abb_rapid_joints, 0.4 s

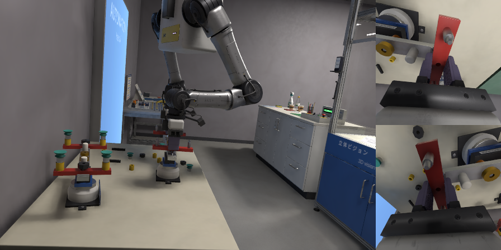R joints -19 -1 -63 104 -18 -96 -100, 85 89 173, 0 0 -100, 34 94 0, 25. L joints -36 11 11 123 15 -89 -23, 173 333 174, 0 0 -100, 34 94 0, 25. Torso joints 692. Base. Camera 599 1258 439, -45 -87 -18, -89 44 10
T_ROB_R: MoveAbsJ [-19.3,-1.2,-63.4,104.0,-17.9,-95.8,-99.9], vmax, fine, tool0;
T_ROB_R: g_MoveTo 25.3;
T_ROB_L: MoveAbsJ [-35.9,10.7,10.6,123.1,15.0,-88.7,-22.7], vmax, fine, tool0;
T_ROB_L: g_MoveTo 25.3;
Set_torso [692.2];
Set_base [0.0,0.0,0.0];

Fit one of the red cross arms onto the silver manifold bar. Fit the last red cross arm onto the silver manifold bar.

T_ROB_R: MoveAbsJ [-19.2,-1.1,-63.3,103.7,-17.8,-95.4,-99.8], vmax, fine, tool0;
T_ROB_R: g_MoveTo 0.3;
T_ROB_L: MoveAbsJ [-35.9,10.7,10.5,122.7,14.9,-88.2,-22.7], vmax, fine, tool0;
T_ROB_L: g_MoveTo 0.4;
Set_base [0.1,0.2,0.0];
